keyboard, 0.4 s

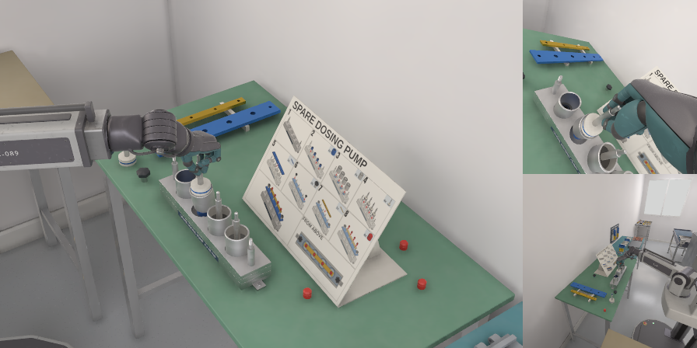R -153 1045 1327, 5 100 8, 56 -10 82, 2, tips 13 39 122, 22 62 123, 5 51 122, -9 31 78, -18 32 70. Base. Camera 1220, -1 63 78, 100 1 0

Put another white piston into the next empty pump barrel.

> d1 f3 x2
